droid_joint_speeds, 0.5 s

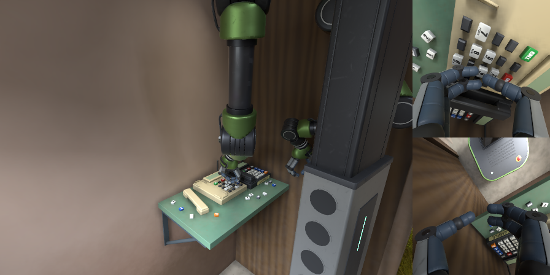R joints -18 -42 119 -31 -103 -51, 153 -255 928, 0 0 -100, 36 93 0, 18, tips 0 -18 130, 12 17 131, -12 17 130. L joints -47 3 72 -38 -60 -89, 405 -66 847, 2 -17 -98, 91 42 -5, 2, tips 0 10 129, 12 -13 131, -12 -5 129. Torso joints 826. Base. Camera -318 615 1392, 77 -56 -30, -59 -81 0

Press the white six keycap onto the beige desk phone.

[0.00, 0.00, 0.00, 0.00, 0.00, 0.00, 0.86, 0.000, 0.000, 0.000, 0.000, 0.000, 0.000, 0.000, 0.000, 0.000, 0.00, 0.01, -0.02, 0.00, 0.01, 0.01, 1.00, 0.000, 0.000, 0.000, 0.000, 0.000, 0.000, 0.000, 0.000, 0.000, 0.000, 0.000, 0.000, 0.000]
